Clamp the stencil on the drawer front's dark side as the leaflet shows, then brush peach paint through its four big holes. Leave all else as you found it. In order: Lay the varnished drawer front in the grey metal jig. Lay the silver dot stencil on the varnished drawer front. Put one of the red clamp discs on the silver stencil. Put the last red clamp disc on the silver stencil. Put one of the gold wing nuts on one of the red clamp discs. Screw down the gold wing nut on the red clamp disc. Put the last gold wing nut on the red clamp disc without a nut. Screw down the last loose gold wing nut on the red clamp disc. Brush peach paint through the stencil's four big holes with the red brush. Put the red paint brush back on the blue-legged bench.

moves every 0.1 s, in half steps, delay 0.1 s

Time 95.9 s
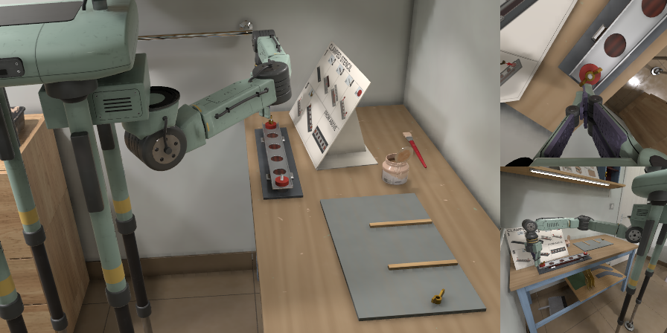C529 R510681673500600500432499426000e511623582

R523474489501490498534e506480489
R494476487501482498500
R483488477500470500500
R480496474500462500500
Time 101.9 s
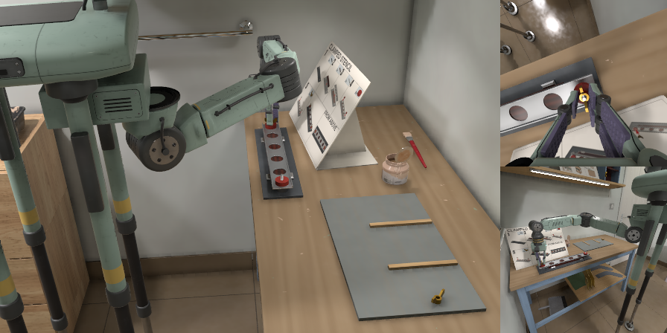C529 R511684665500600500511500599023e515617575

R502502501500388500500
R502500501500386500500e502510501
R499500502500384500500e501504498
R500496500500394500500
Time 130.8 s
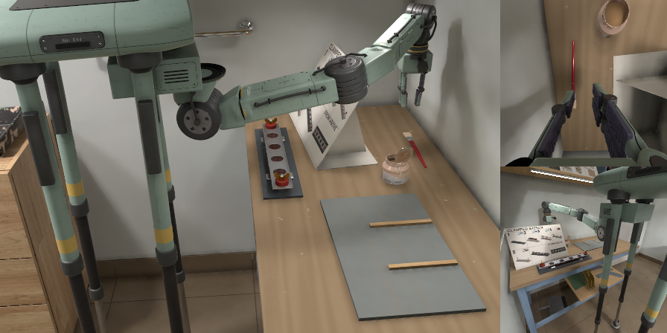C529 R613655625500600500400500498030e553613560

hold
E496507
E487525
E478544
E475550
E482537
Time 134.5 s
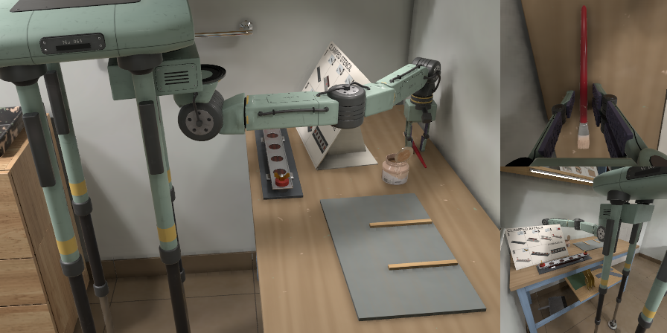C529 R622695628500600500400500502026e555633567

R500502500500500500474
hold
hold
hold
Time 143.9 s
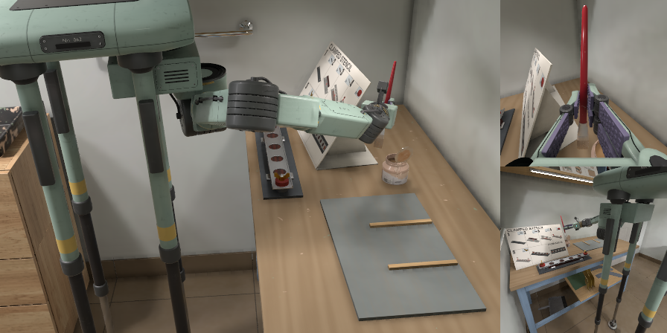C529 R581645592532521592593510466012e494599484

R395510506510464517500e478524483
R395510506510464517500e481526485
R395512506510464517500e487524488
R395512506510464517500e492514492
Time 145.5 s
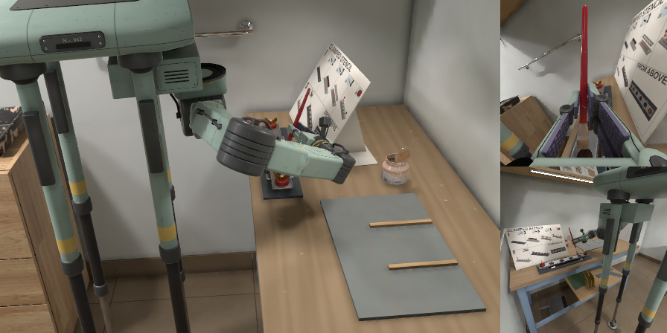C529 R525662594466504594587540530012e493614479

R500508500
R498514499
R487512494502500501500
R480504490
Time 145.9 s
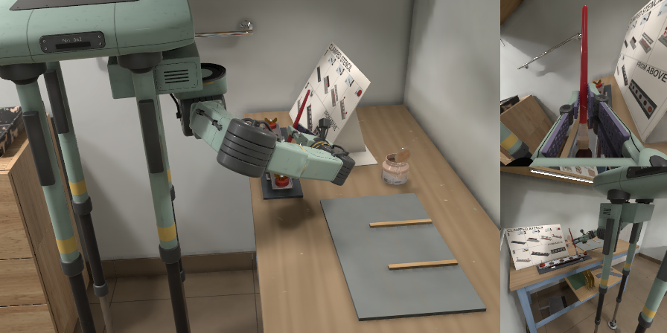C529 R525663594466504594587540530012e492615479

R499502498e500494500
R522504504498500501500
R507502498
R480502488
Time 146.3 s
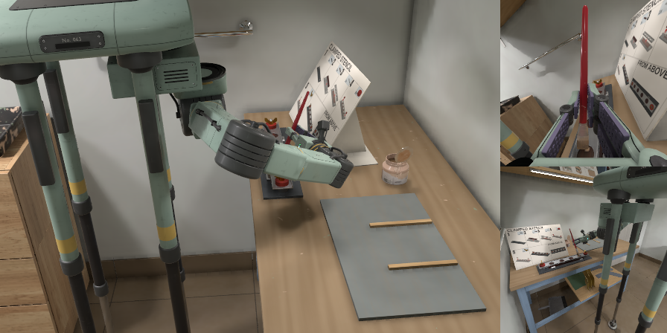C529 R526663594466503594586541530012e493615479

R495502495
R524502504
R509502498e507496504
R478502488e478486496
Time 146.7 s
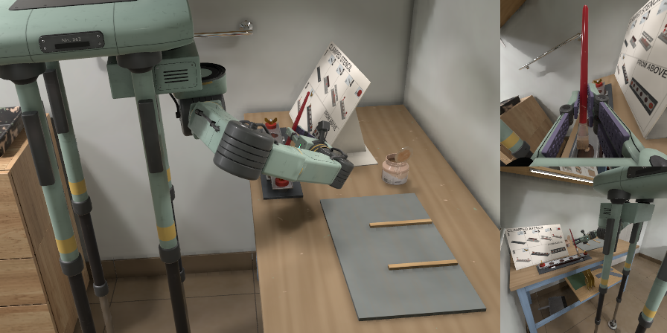C529 R526663593466503594586541530012e493615479

R492502492
R524502504
R509502498
R475502487
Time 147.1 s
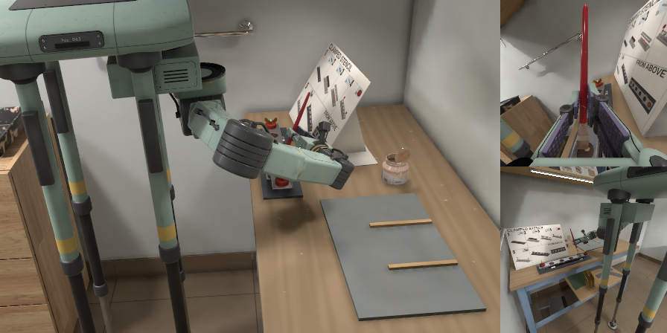C529 R527663593466504594586541530012e493615479

R489502493e492494500
R526502505
R509502498
R473502486
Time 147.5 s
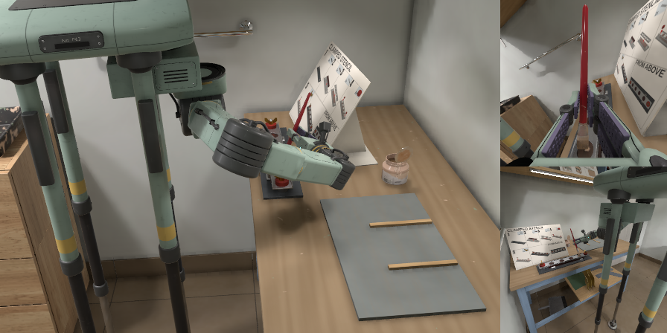C529 R527663592466504594586541530012e493615479

R488502492
R526504505e526504509
R509502498
R473502486
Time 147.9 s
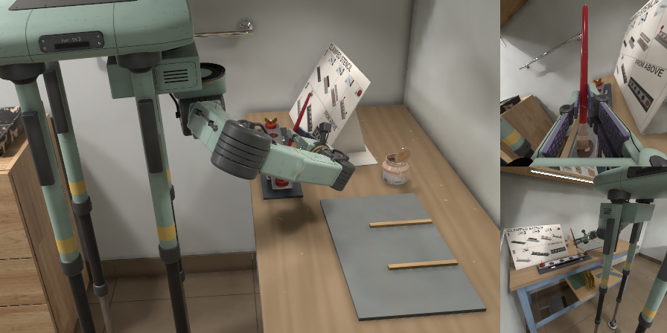C529 R527664591466503594586541530012e493614479

R488502492
R526502505
R511502499e508496502
R471502486e472486495
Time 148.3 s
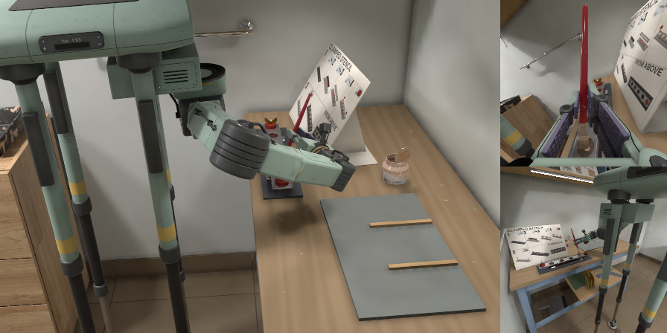C529 R527663590466504594586541530012e492614479

R486502492e485494496
R524502504e521508506
R513502499e510504503
R475502487e474494495
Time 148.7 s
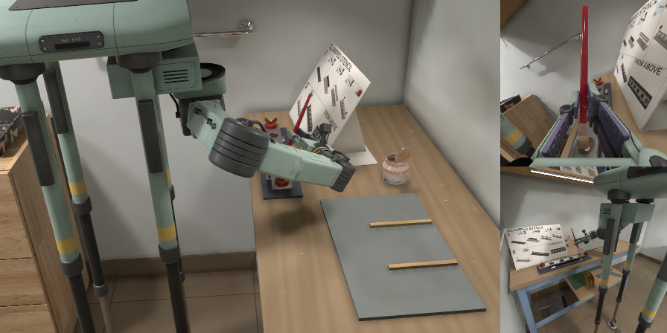C529 R527663590466504594586541530012e492614479

R482502491e484496498
R515500504
R523488508
R506472510
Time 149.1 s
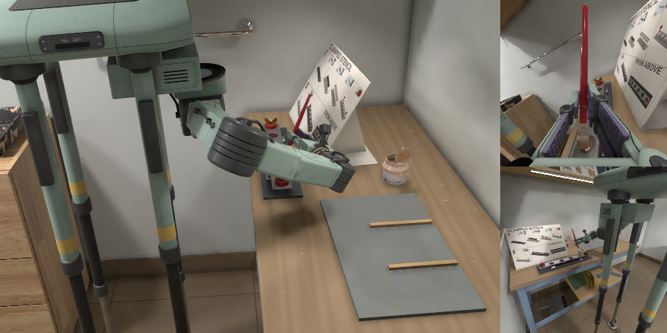C529 R527663589466504594587540529012e491613479

R493472531
R492486560e532504511
R493496577e548516513
R494502581e554524515
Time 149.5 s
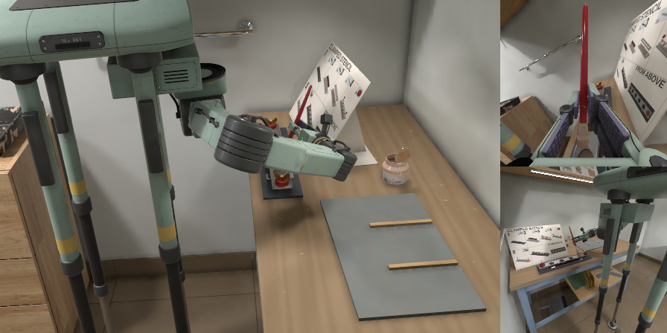C529 R526659598466504594587540530012e497613481

R495508579e559532520
R494514573e556532522
R495510548
hold
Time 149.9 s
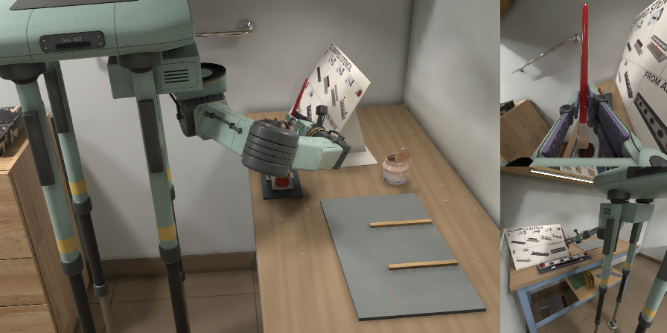C529 R525661614466504594587540530012e508619485

R500500500
hold
hold
hold
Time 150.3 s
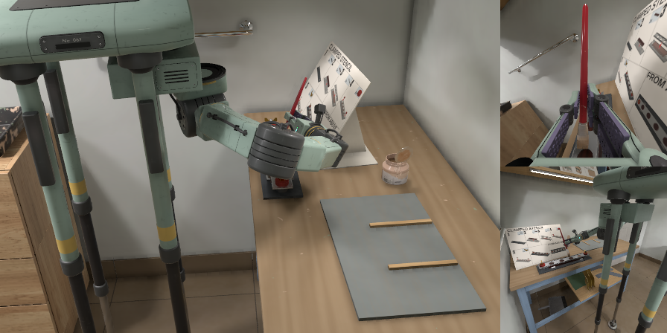C529 R525661614467504594587540529012e507619484

R505514504498500508500
R507526504496500513500
R492522498
R477508492497500503500
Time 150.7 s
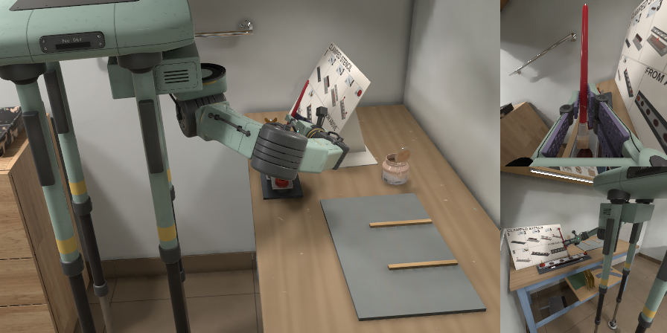C529 R526664615466503594584545529012e509621485

R495506496
R523506506
R508504500e509494507
R480502490
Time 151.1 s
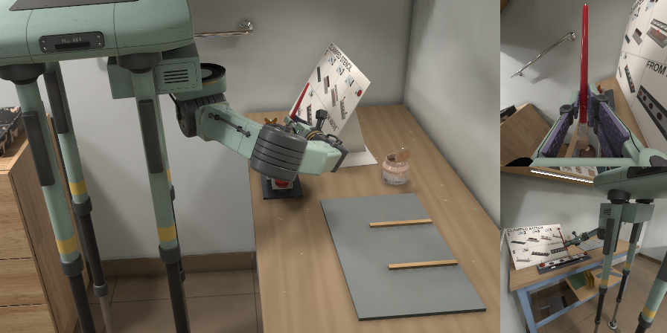C529 R526664615466504594583548529012e510621486

R493504494
R526504505
R511504499
R475502487
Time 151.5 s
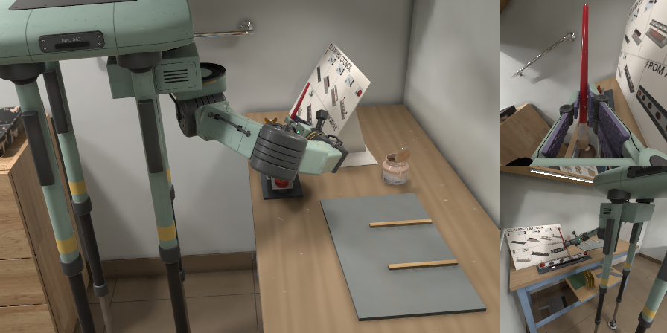C529 R527664614466503594583548529012e510621485

R491504493e491494495
R526506505e523496515
R510504501
R472502488
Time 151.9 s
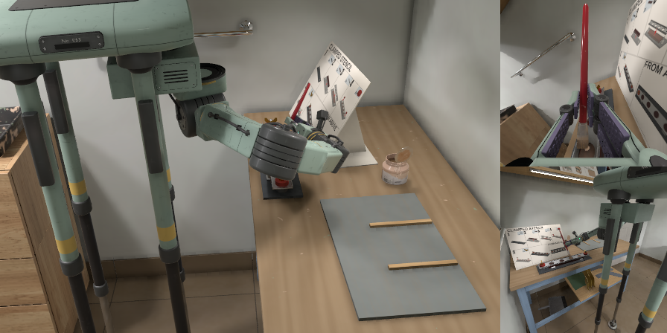C529 R527665614465503594583548529012e510620486

R491502493
R529504506
R511504499e509496507
R470504488
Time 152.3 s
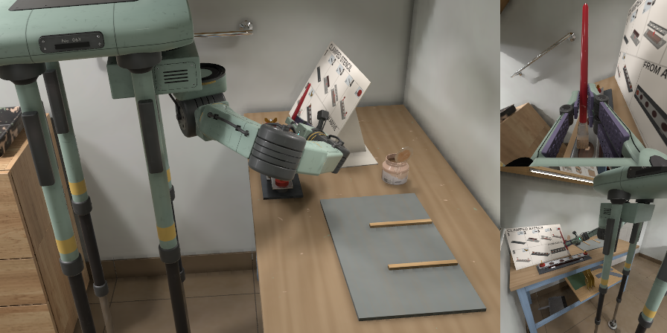C529 R527664613466504594583547529012e509620485

R488504492
R528504505
R512504501
R470502488e477490492
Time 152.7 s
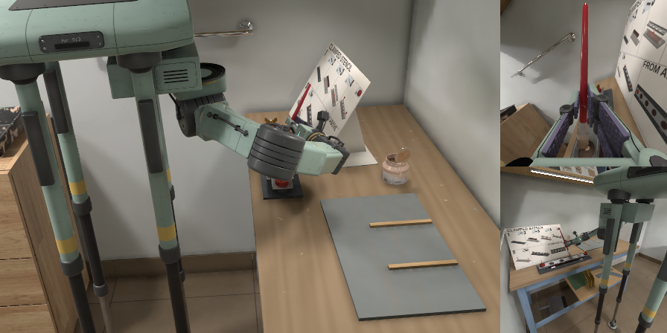C529 R528665613466503594583548529012e509620485

R488502492e489492495
R529504506e522504512
R512504501e507504504
R466504487e473494486
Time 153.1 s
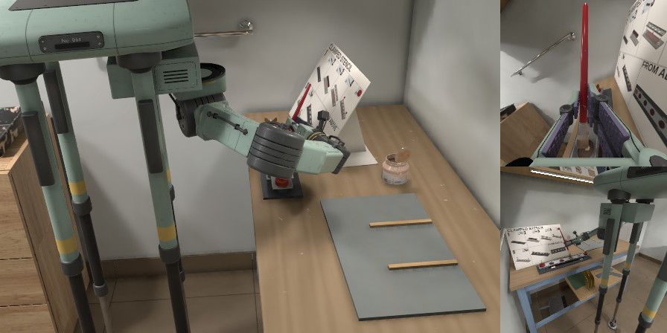C529 R528664612466504594583547529012e509620485

R484504491e487498494
R528506505e525502515
R512504501e511498507
R469502485e471492486
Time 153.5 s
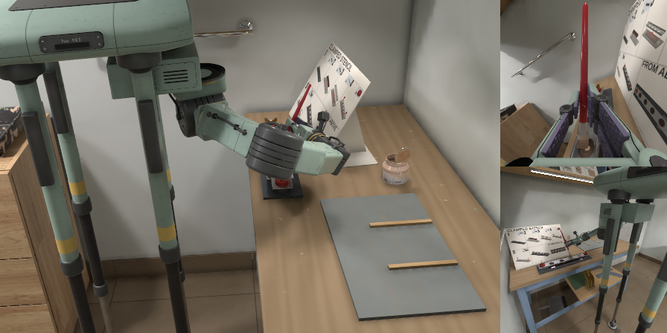C529 R528665612465504594583548529012e508619485

R486502492e487498494
R529504506498498499500e527502516
R512504501e509502505
R468502487e471496486
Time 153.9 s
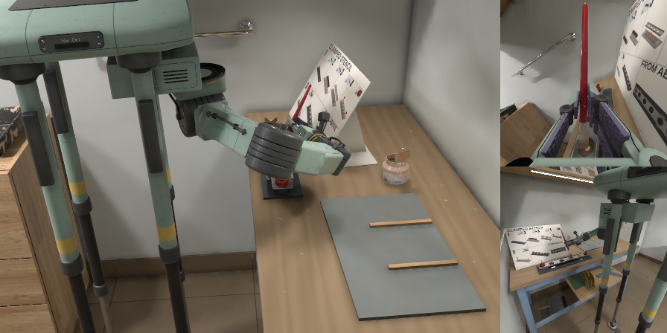C529 R528665611465503594583547529012e508619485

R484504491e487498494
R528504505
R514504502
R472502488
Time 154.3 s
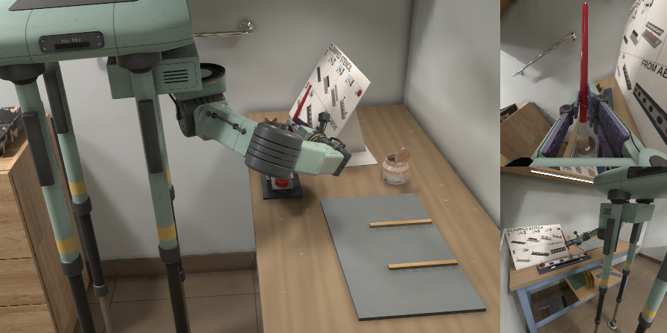C529 R528665611465503594583547529012e508619485

R486502492
R524504504e520502512
R512504501e509496505
R476502489e478492490
